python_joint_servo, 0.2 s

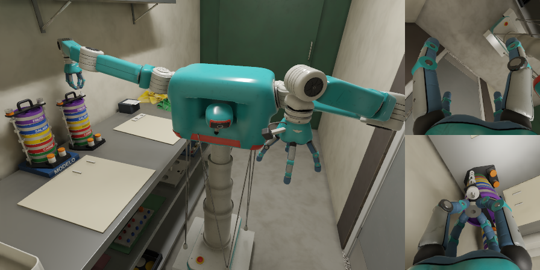R joints 92 89 102 51 -107 -96 -141, -12 -824 321, 1 1 -100, 95 32 2, 21, tips 0 -16 123, 17 0 123, 0 18 123, -17 0 123. L joints 80 69 -48 110 -75 108 -28, 407 278 341, 0 0 -100, 0 -100 0, 126, tips 0 73 123, 73 0 123, 0 -73 123, -73 0 123. Torso joints 478. Base. Camera 959 226 696, -83 -28 -47, -32 95 0
right.servo_j([1.607, 1.561, 1.772, 0.894, -1.870, -1.674, -2.456])
right.gripper.move(0.021)
right.move_thumb(0.000, -0.016, 0.123)
right.move_index(0.017, 0.000, 0.123)
right.move_middle(0.000, 0.018, 0.123)
right.move_ring(-0.017, 0.000, 0.123)
left.servo_j([1.388, 1.202, -0.845, 1.926, -1.317, 1.887, -0.490])
left.gripper.move(0.126)
left.move_thumb(0.000, 0.073, 0.123)
left.move_index(0.073, 0.000, 0.123)
left.move_middle(0.000, -0.073, 0.123)
left.move_ring(-0.073, 0.000, 0.123)
torso.move(0.478)
base.move(0.000, 0.000, 0.000)

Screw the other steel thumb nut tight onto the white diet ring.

right.servo_j([1.606, 1.563, 1.777, 0.892, -1.872, -1.672, -2.456])
right.gripper.move(0.005)
right.move_thumb(0.000, -0.001, 0.116)
right.move_index(-0.003, 0.000, 0.112)
right.move_middle(0.000, -0.002, 0.113)
right.move_ring(0.002, 0.001, 0.113)
base.move(0.000, 0.000, -0.001)
